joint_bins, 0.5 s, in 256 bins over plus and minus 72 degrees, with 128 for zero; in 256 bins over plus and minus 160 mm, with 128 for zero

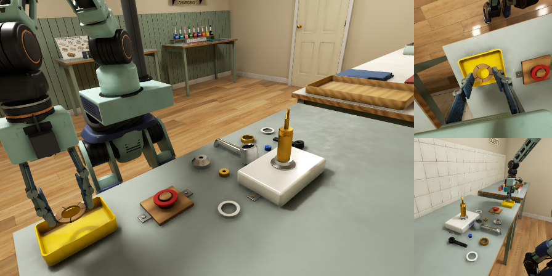R joints 46 33 11 107 -9 41 -30, 411 -289 73, 1 0 -100, 0 100 0, 53. Torso joints 384. Base. Camera 862 -307 374, -70 57 -44, 65 75 -6

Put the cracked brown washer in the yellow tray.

126 135 126 129 126 120 130 87 128 128 128 128
